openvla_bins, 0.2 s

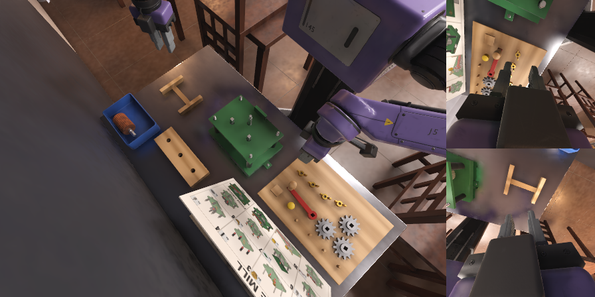R -170 -304 632, 7 36 93, -93 -31 19, 28. L 233 11 585, 6 34 94, 64 -74 22, 36. Base. Camera 736, -6 -35 -93

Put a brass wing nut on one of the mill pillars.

128 128 128 128 128 128 77 137 147 155 127 124 121 97 128 128 128
